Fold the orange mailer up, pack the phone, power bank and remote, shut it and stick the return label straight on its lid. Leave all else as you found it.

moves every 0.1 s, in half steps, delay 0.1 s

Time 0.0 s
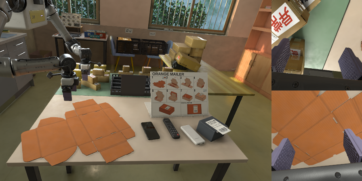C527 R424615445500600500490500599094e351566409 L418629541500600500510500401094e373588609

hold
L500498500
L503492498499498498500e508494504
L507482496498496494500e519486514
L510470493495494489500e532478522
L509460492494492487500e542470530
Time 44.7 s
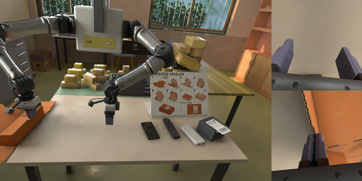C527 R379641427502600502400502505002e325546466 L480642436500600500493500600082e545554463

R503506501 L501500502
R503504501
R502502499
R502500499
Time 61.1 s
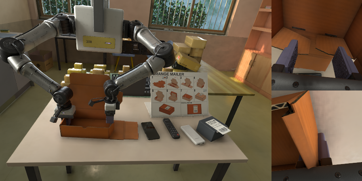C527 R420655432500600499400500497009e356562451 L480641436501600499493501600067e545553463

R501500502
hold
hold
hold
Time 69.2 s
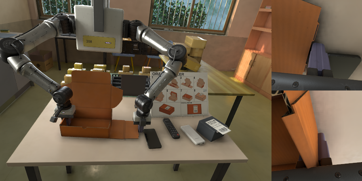C527 R421655433501600500400501497009e355563452 L523659436500600500599500512000e566557478

L491494501529502500500
L490488499524516503500
L487482499512528507500
L486468500504528507500
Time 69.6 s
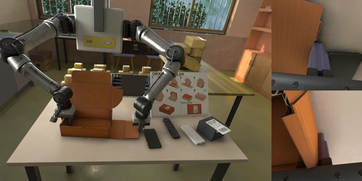C527 R420655433501600500400501497009e355563452 L522657436500599515600499503000e562557475

L480456499500520507500
L468452500492510517500
L455454501486504526500
L443468502481500529500
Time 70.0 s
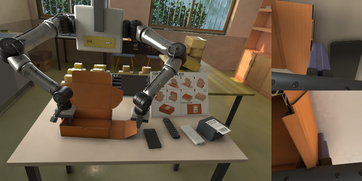C527 R420655433500600500400500497009e355563452 L518648436494599513599508492000e567552478

L435484500480498531500
L443498502486494526500
L461508502493492519500
L481530503498490508500e491518497
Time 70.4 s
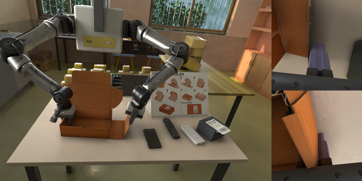C527 R420655433500600500400500497009e355563452 L506645435475597500596525493000e569555480

L491544504502490499540e483518490
L485510503504492485540e472496473
L473464503503494472540
L463444498500494464540
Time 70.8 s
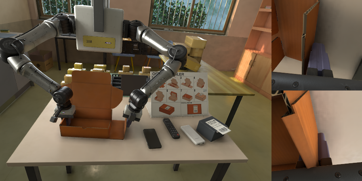C527 R420655433500600500400500497009e355563452 L503648436480598500598520500000e564554475

L457448500500494464540
L452458501502496477540
L451470502502498492540
L452486501502500499532
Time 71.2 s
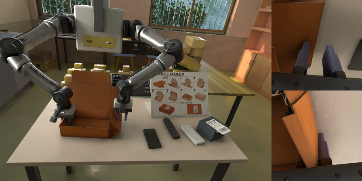C527 R420655433501600500400501497009e355563452 L493638435500600500600500503036e554548467

L457496500
L460508501
L460518501
L457522500
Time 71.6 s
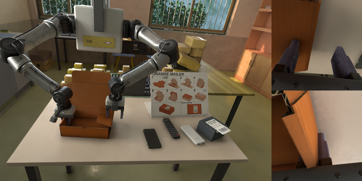C527 R420655433500600500400500497009e355563452 L484637435500600500600500503063e547550463

L460520501e459512482
L472514502
hold
hold
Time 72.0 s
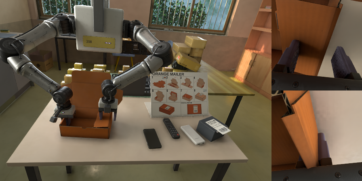C527 R420655433500600500400500497009e355563452 L476641435500600500600500503063e542552461

hold
hold
L503504501499500498496
R503510505501500497500 L501514502
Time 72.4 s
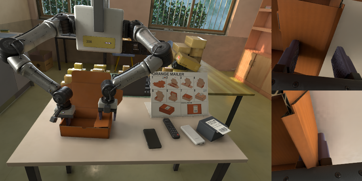C527 R420655433500600500400500497009e355563452 L476641435500600500600500503064e542552461

R503510505500500500500 L499528503500500500460
L501540502500500500460
L507546503500500500460
R503510505500500500500 L516544502502500499460
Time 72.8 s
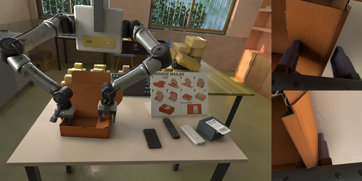C527 R420655433500600500400500497009e355563452 L476646435500600500600500503052e540557461

L521540503501500497460
L521528503499500498500
L518518505
hold
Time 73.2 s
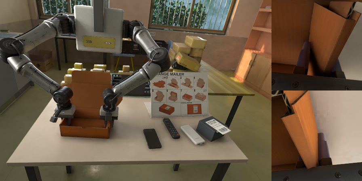C527 R420655433500600500400500497009e355563452 L479653435500600500600500503018e541560463

R502510503 L509508503501500497493
L502508503500500500495
L502508503500500500495
hold
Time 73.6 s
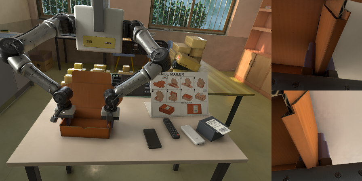C527 R420655433500600500400500497009e355563452 L480653435500600500600500503008e541560463

L502512503500500500506
L502518503
L502528503
L502538503
L502542503
L502534506502500499507
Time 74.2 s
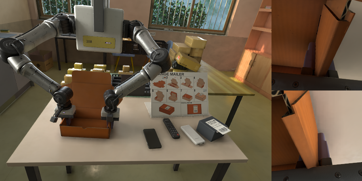C527 R420655433500600500400500497009e355563452 L480655435500600499600500503009e541561463

L502532506502500499505
hold
hold
hold
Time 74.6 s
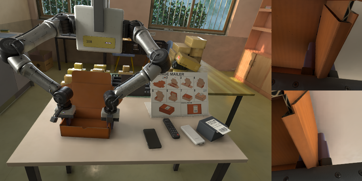C527 R420655433500600500400500497009e355563452 L480655435500600500600500503009e541561463

hold
hold
R502504503500500500509
R502500503
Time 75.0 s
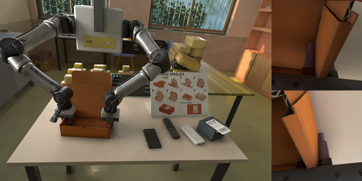C527 R420655433500600500400500497009e355563452 L480655435500600500600500503009e541562463

hold
R502502503
R502508503
R502514503
R502520503
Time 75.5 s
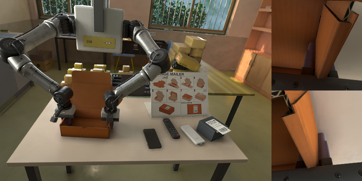C527 R420655433500600500400500497010e355563452 L480655435500600500600500503009e541561463

R502526503
R501530504
R501530504502500499507
hold
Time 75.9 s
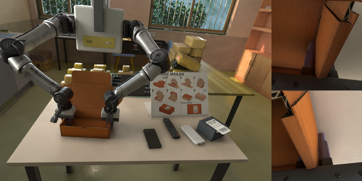C527 R420655433499600500400499497010e355564452 L480655435501600500600499503009e540561463

hold
hold
hold
hold
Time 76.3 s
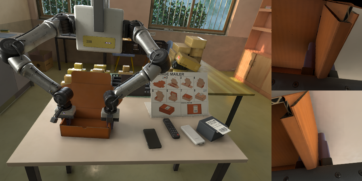C527 R420655433499600500400499497010e355564452 L480655435501600500600499503009e540561463

R501524504 L503520505
R501520504 L501510509
R501514504 L498500526500498500500
R499508510 L492494549
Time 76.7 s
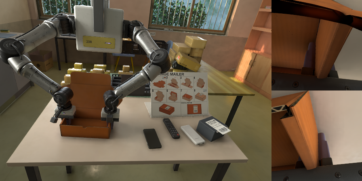C527 R420655433500600500400500497010e355564452 L480655435501600500600499503009e541562463

R493502533500502500500 L485494563500500500500e509492503
R483496557500502500500 L479498569499504503500e504496502
R480496571500502500500 L478502568499504503500
R484500569500500500514 L482504560500504500515
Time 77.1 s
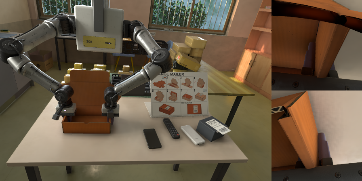C527 R418655442500600500400500493010e350563454 L478654447500600500600500508009e543562464

R490502543 L490504536
R496502515 L496502512
hold
hold
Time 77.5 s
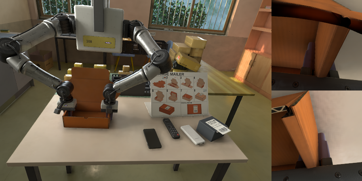C527 R416655450500600500400500493014e348564455 L476655454500600500600500506020e543562464

hold
hold
hold
R498458501e493468493 L500458500
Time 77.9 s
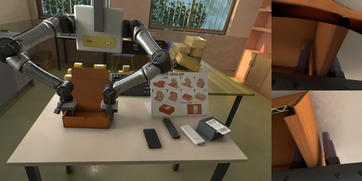C527 R416655450500600500400500493024e348564455 L476655454500600500600500506024e543562464

R498412501 L502414499500498500540
R499390498 L511402491500498500540
R497396499501502502536 L526414485500498500540
R496424505501514502500 L555450475500498500540
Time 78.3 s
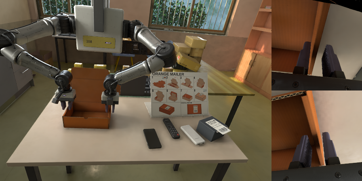C527 R416634450500600500400500494024e343551454 L479636452501600500600500508034e549550464

R496452505503530501500 L581484460500496500540
R494468506504536502500 L594500454500494500540e558482536
R491470504502538503500 L595502451500494500540e552480535
R491470504501538502500 L593502452500496500533e543486532
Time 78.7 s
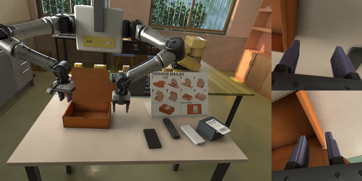C527 R415625451499600501402499519042e340547456 L498634443500600500599500511070e562545472

R492472506501538502500 L593502452500496500500e541490533
R492472506502536503500 L593502452500494500500e534496530
R492470506502536503500 L593502452500494500500e531494528
R492470506503538501500 L593502452500496500500
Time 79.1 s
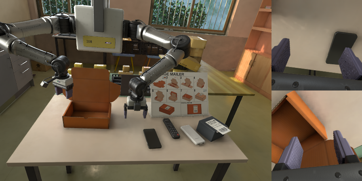C527 R413618452498600503411497546060e337545457 L518634432500600500599500515094e570543478

R492472506503538501500 L591504453500496500500
R492472506502536503500 L585518458500494500500
R491472504502536503500 L574540463
R489470505502538503500e490484507 L545570477499498498500
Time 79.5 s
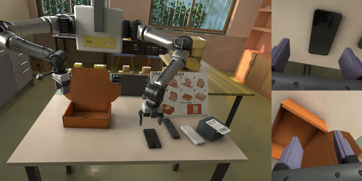C527 R411612453498600505428495569060e334543459 L537638423500600500598500518094e572547481

R490470507502538503500e487478506 L514588493
R490472507501536502500 L498562501
R492472506501536502500 L497522499
R494472506503536501500
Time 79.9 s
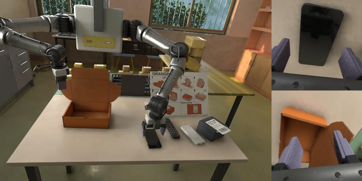C527 R409605455498600507450493586060e331539461 L539650422500600500598500518094e568554479

R491470504503538501500
R489470505502538503500
R490470507502536503500
R492472506501536502500
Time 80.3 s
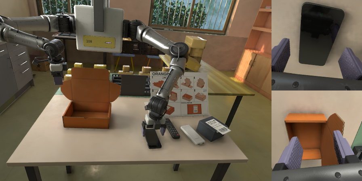C527 R407598456499600509477491597060e328536463 L539650422500600500598500518094e568554479

R492472506501534502500
R495482503501522502500
hold
hold
